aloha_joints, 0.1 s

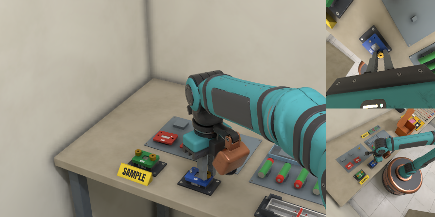R joints -3 -7 117 0 69 163, 566 31 43, 0 0 -100, 34 -94 0, 17. Camera -350 348 806, 83 -20 -51, -25 -97 -4
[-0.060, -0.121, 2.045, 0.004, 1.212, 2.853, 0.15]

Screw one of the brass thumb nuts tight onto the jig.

[-0.060, -0.121, 2.044, 0.003, 1.214, 2.866, 0.08]
